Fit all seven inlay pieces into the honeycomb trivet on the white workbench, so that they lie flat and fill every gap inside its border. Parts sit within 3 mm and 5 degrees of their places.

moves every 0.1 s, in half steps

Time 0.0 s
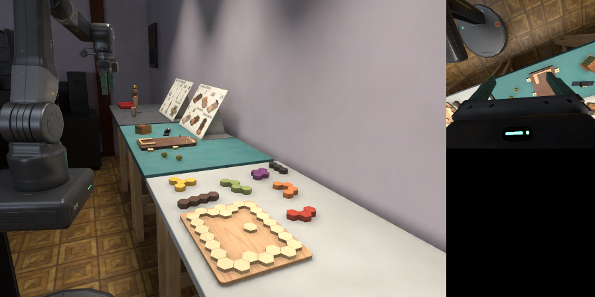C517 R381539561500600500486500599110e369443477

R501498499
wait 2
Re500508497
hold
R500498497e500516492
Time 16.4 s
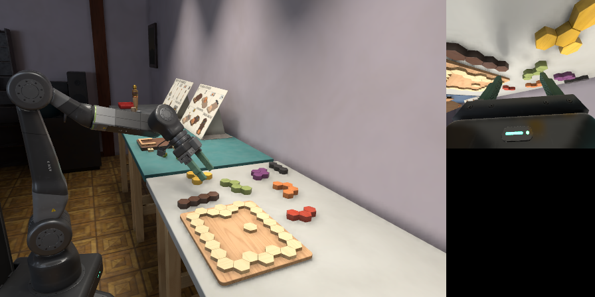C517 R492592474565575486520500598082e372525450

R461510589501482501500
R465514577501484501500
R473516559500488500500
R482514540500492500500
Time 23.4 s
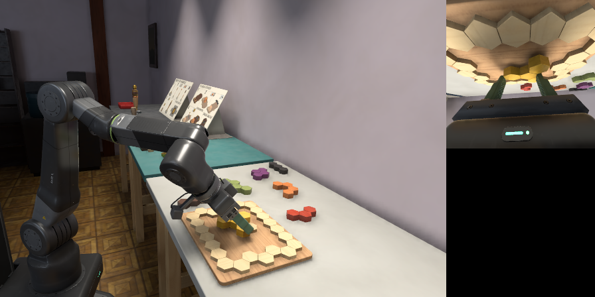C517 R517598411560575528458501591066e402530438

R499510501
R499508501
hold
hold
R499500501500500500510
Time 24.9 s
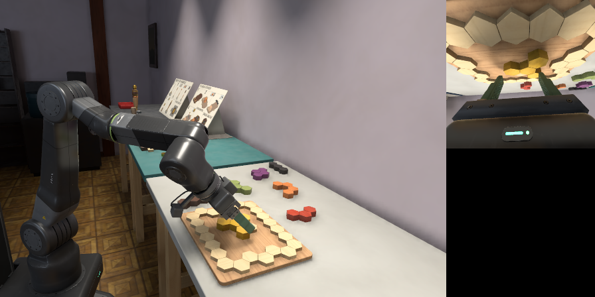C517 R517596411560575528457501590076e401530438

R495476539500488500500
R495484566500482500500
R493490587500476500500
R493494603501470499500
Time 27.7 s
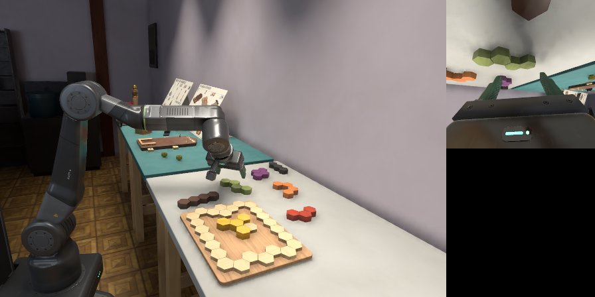C517 R511596487524573564406500534082e406531453

R497524503
R497522500500502500500
R497518500
R499510499
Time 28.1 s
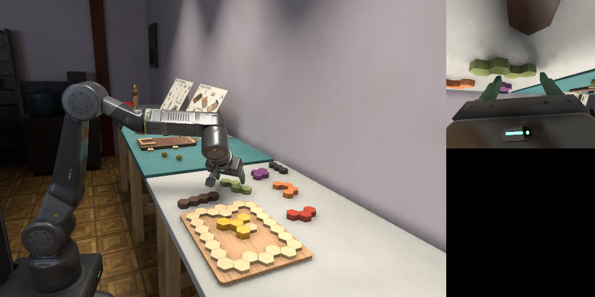C517 R511602487524573564406500535082e407532453

R500504500
hold
R497498500
R497498500500500500460
R497498500500500500460
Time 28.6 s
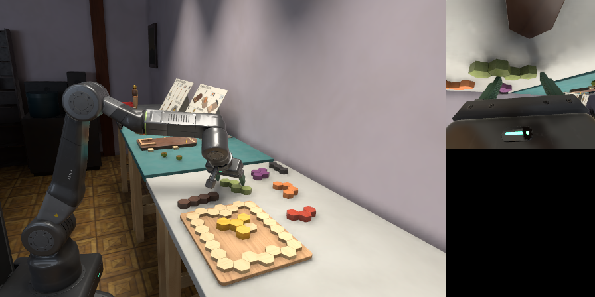C517 R511603487524573564406500535082e407532453

R497498500500500500460
R497498500500500500460
R499498499500500500490
R500498500500500500490
R499496501500500500490
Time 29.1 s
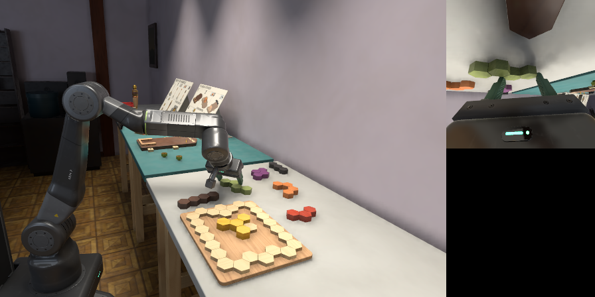C517 R511603487524573564406500535066e407532453

R497484500
R497470497
R501460489500506500500
R504458478500512500500
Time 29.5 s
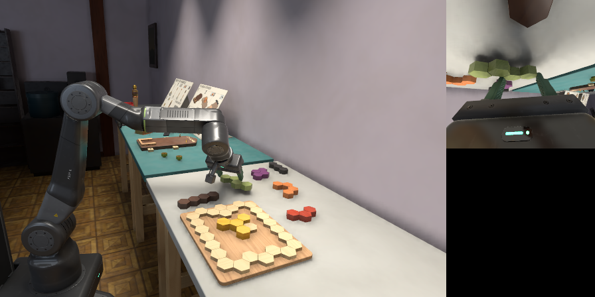C517 R511598486525573563407499537066e406531453

R508462464500520500500
R511472452500528500500
R513484443499534499500
R514494438499536499500
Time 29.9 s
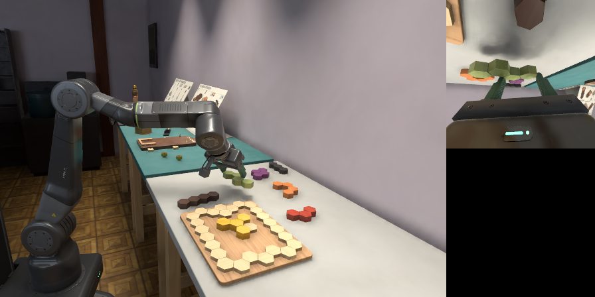C517 R514592477536573557416499554066e401529451

R513498437500536500500
R513500437500536500500
R512500435499536499500
R512498435499536499500
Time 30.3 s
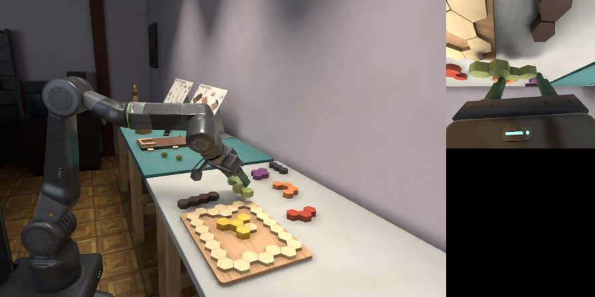C517 R517592463550573546433500574066e397528449

R512498435500538500500
R513498434500538500500
R512498435499536499500
R512500435499536499500
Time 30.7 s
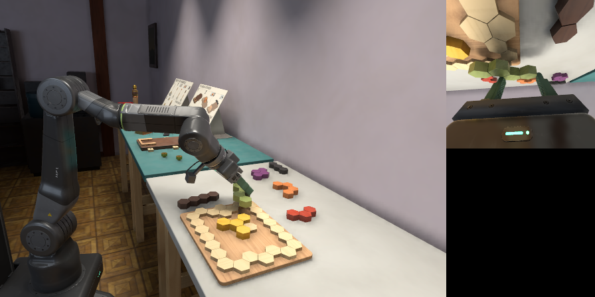C517 R519592450560573532453499588066e395528448

R512498435500536500500
R510498434500536500500
R509498435500536500500
R509500435499536499500
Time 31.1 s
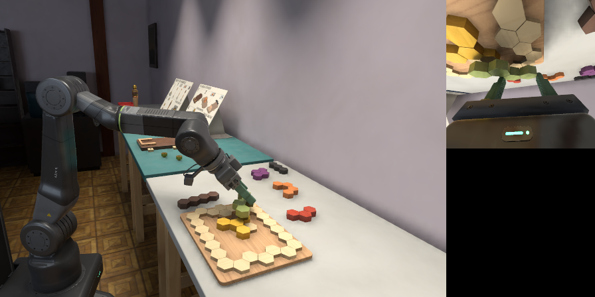C517 R522592434567573513481499598066e395528448

R509500435499538499500
R509498435500538500500
R508498434500536500500
R508498434499536501500
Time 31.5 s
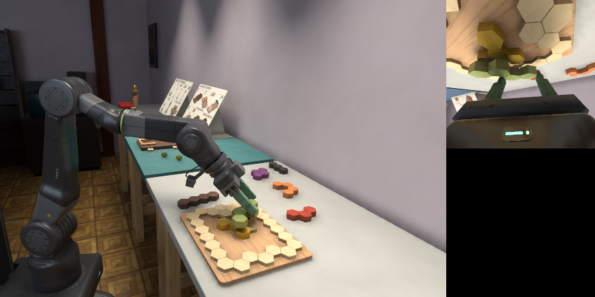C517 R525592420568573495509499600066e398528447

R508498434499536501500
R508498434499536499500
R506500435499538499500
R505500437499538499500
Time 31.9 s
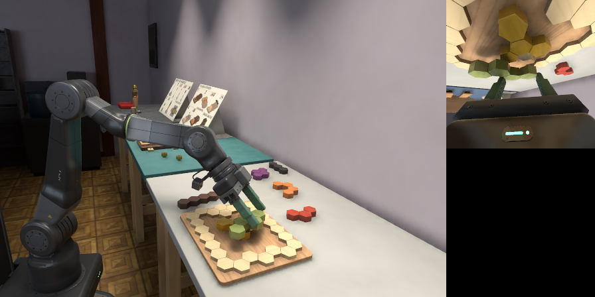C517 R526592406563573476535500593066e403530445

R506504441500534500500
R504506448500528500500
R502506460500522500500
R500504473499516499500
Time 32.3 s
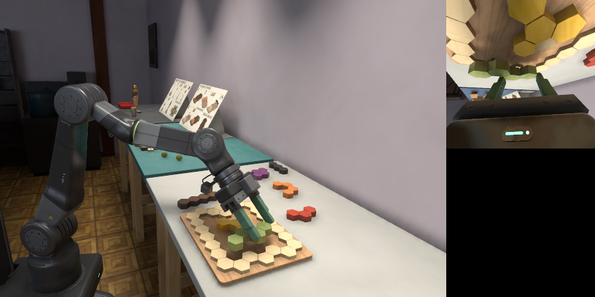C517 R528594395557574463555500584066e409532443

R499502487
R499500499500502500500
hold
hold
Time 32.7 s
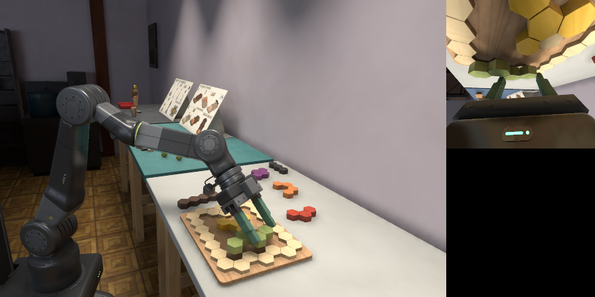C517 R528594393555573461558500582066e410533443

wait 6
R499500501
R499504501
R499508501
R497510500
